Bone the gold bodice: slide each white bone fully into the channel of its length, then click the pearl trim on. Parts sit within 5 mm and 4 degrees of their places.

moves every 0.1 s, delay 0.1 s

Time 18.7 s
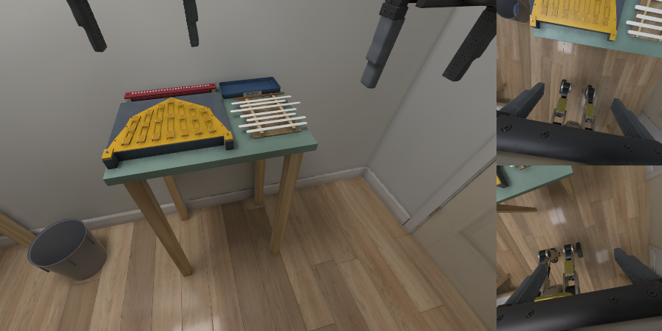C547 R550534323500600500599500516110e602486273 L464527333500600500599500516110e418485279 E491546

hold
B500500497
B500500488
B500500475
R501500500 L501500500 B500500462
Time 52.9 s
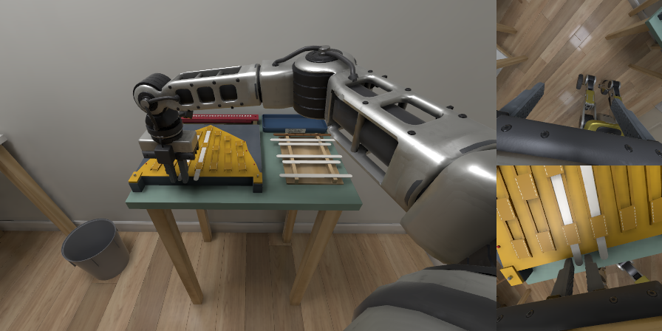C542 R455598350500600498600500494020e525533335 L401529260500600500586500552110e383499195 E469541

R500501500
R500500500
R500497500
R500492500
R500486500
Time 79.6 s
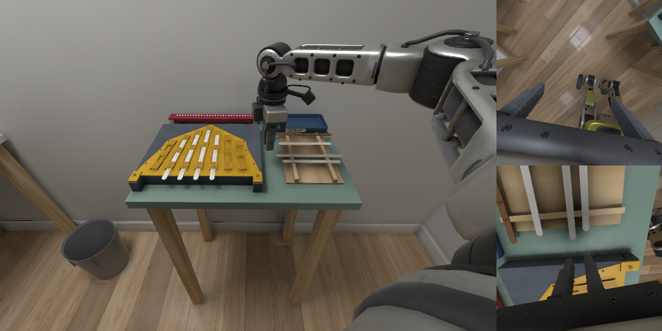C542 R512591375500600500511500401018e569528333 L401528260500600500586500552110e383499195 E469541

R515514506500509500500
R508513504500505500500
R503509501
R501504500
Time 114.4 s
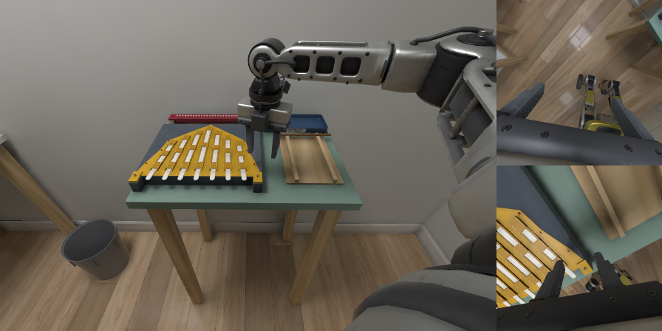C542 R507586362499600498593500462050e572527332 L401528260500600500586500552110e383499195 E469541

R516500517500519500500e506497497
R516500517501519500500
R514500516501518500500
R512501514500516499500
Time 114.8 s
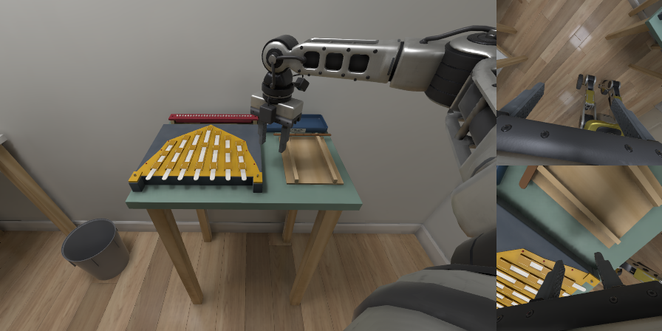C542 R513586369499600499578500437050e574527331 L401528260500600500586500552110e383499195 E469541

R509500511500512499500
R506500506500507500500
R503500503500503500500
hold
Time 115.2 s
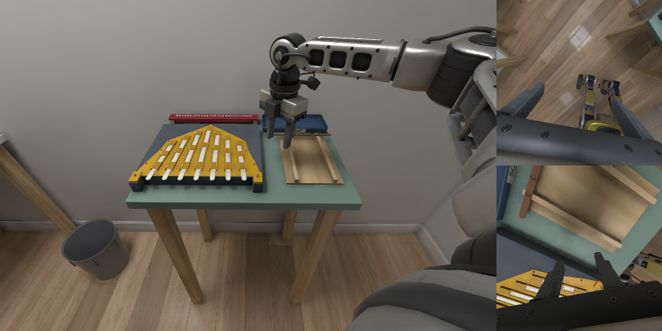C542 R517586374499600499565500424050e575527330 L401529260500600500586500552110e383499195 E469541

hold
hold
B504500504
B515500514
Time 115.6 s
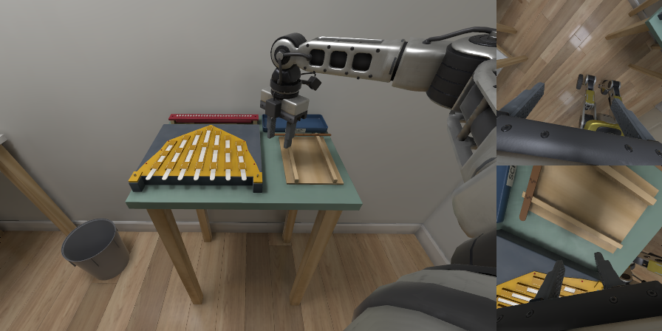C542 R518586374499600499565499424050e575527330 L401528260500600500586500552110e383499195 E469541

B530501529
B544502543
R497501501 L498501501 B553502553
B557503557
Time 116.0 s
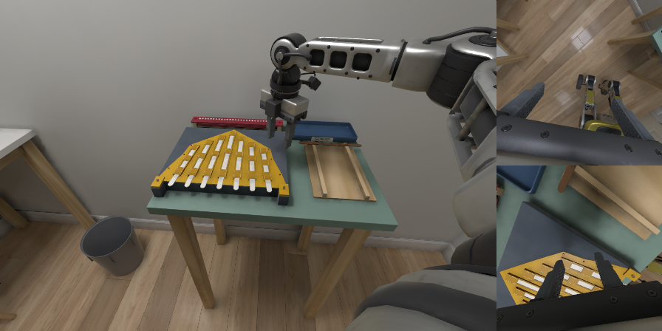C542 R517586374499600499565500424050e578527326 L401528260500600500586500552110e383499195 E469541

R499500500 B555503555
B549502547
L500500499 B537501536
R502499499 B522501522
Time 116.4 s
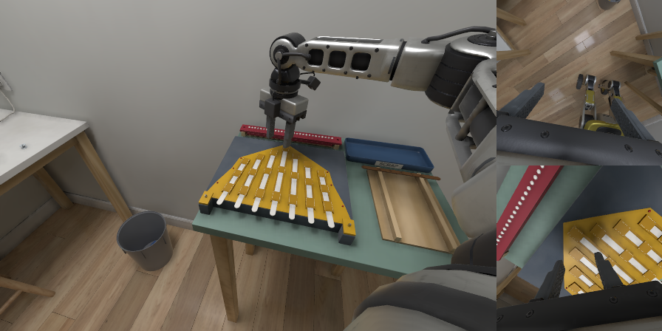C542 R517586374499600498565499424050e577527327 L401529259500600500586500552110e384499194 E469541

hold
R503498498 L502499499
hold
R500501501
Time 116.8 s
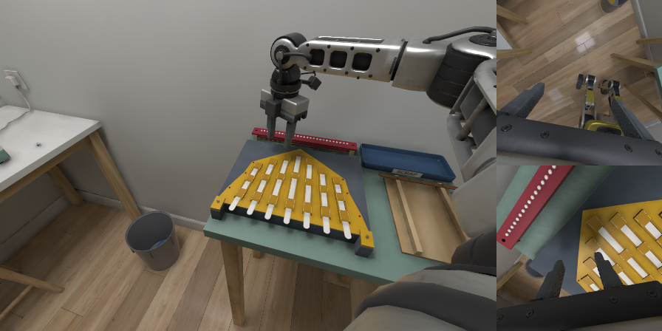C542 R518586374499600499565499424050e574527331 L401528260500600500586500552110e382499195 E469541

hold
hold
hold
R502500502500502500500
R504500505500505500500
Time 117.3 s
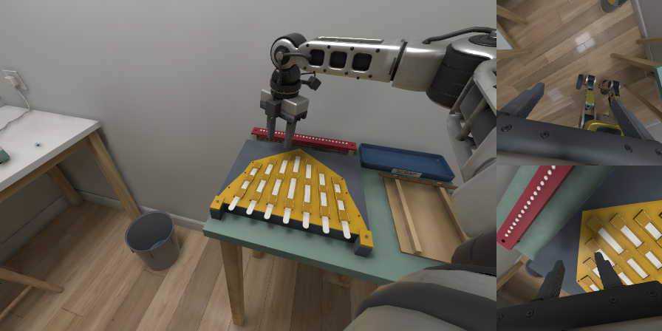C542 R517586374499600499565500424050e574527330 L401528260500600500586500552110e383499195 E469541

R508500509500510500500
R512500513500515500500
R514500516500518500500
R515500517501519500500
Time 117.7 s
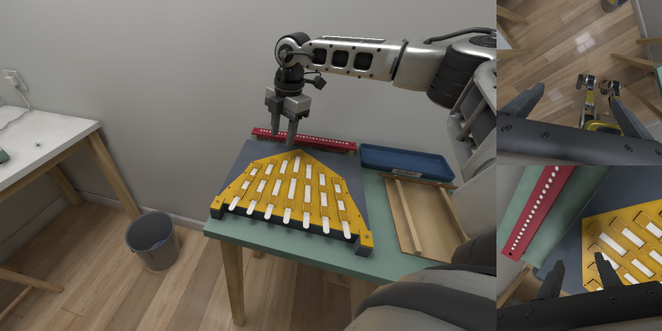C542 R521586378499600499554499416050e575528330 L401528260500600500586500552110e383499195 E469541

R515500517501519499500
R515500517500520499500
R515500517500520500500
R515500518501519500500
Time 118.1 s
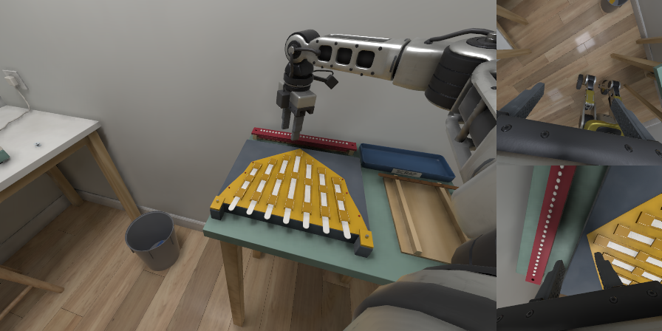C542 R527586385499600499527499404050e574528331 L401528260500600500586500552110e383499195 E469541

R515501518501519499500
R515502517500519499500
R516506517500519500500
R515511517500519500500
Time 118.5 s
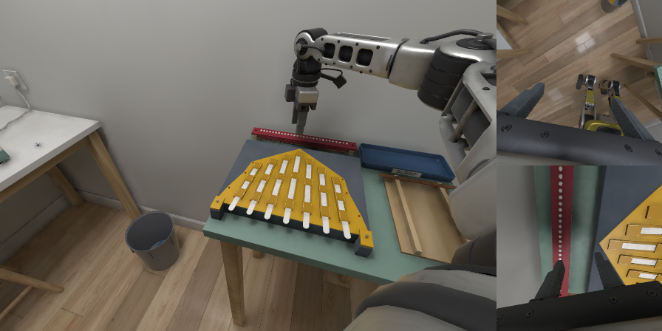C542 R534586393500600500499500400050e572529332 L401528260500600500586500552110e383499195 E469541

R512515514500516499500
R509517510501512499500
R506513506501507500500
R503508503
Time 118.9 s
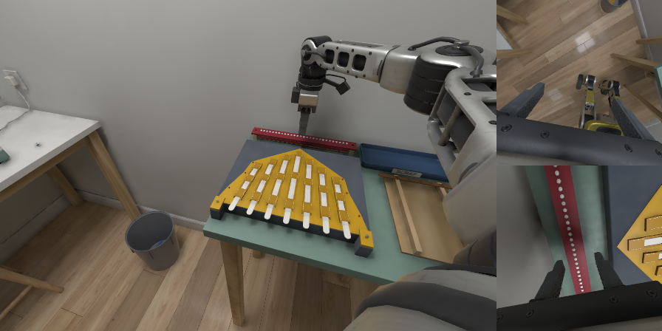C542 R539592399500600500475500403050e569531333 L401528260500600500586500552110e383499195 E469541

R500504501500501500500
hold
hold
hold
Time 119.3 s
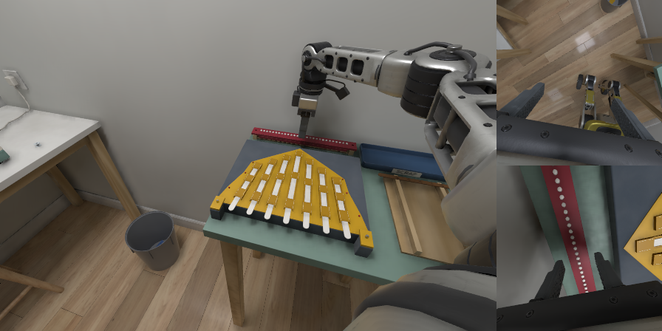C542 R540595399500600500472500404050e568532333 L401528260500600500586500552110e383499195 E469541

hold
R501501501
R501503501
R501506500
R501509500
R501511500
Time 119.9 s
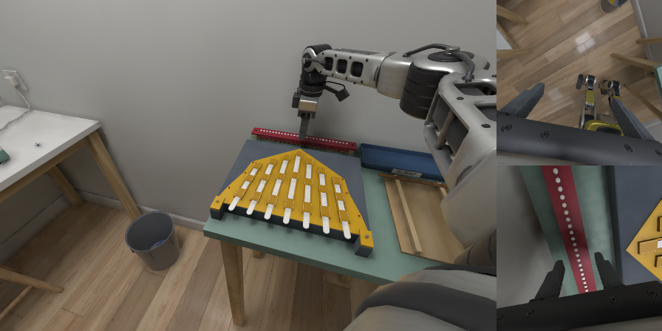C542 R540596400500600500472500404050e568533333 L401528260500600500586500552110e383499195 E469541

R500510500
R500507501
R500504501
R500502500
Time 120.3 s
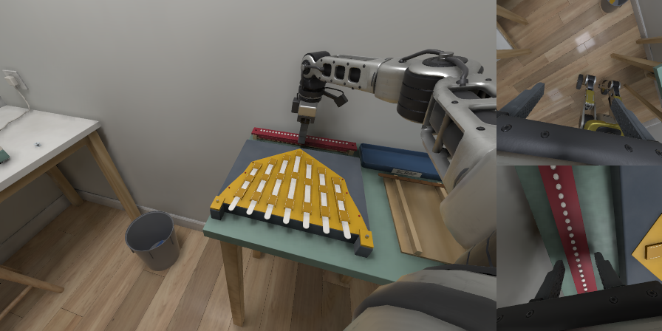C542 R540600400500600500472500404050e567534334 L401528260500600500586500552110e383499195 E469541

hold
hold
R500500500500500500460
R500500500500500500460
R500500500500500500461
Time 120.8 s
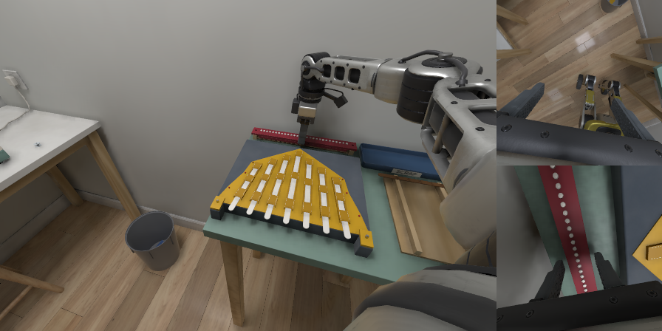C542 R540600400500600500472500404039e567535334 L401528260500600500586500552110e383499195 E469541

hold
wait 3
R500497500
R500493500
R500485500
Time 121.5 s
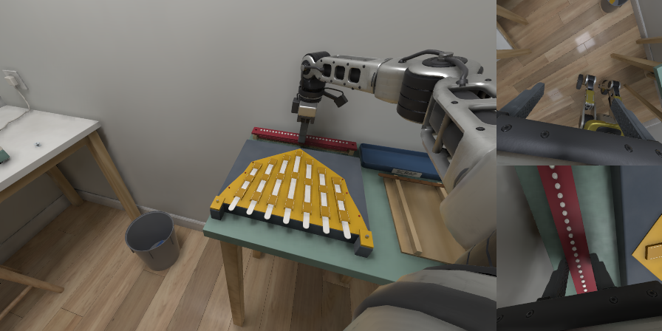C542 R540600400500600500472500404036e567535334 L401528260500600500586500552110e383499195 E469541

R500479500
R500477500
R500478500
R500483500
